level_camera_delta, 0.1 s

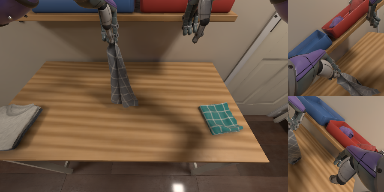R 143 164 370, 0 100 0, -25 0 97, 35, tips 15 22 124, 21 72 125, 4 72 125, -12 72 121. L -101 180 373, 0 100 0, -22 0 -98, 0, tips 15 -44 125, 23 -54 127, 3 -46 125, -13 -47 122. Base. Head 0 52. Camera 1317, 0 78 62, 100 0 0

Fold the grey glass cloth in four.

R517500496505490501501t500500500i500500500m500500500r500500500 L515488497500501500500t503471486i496521491m502507496r500499500 B500500500
